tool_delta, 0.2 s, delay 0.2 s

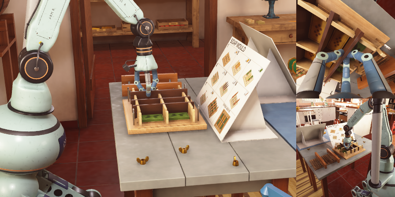R -16 545 1736, 5 100 -5, -12 6 99, 3, tips 0 -12 146, 5 6 143, -5 6 143. Base. Camera 622, -1 31 95, 100 3 0

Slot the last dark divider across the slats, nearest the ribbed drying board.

R501501510500500500502t500519490i483488487m517488487 B500500500
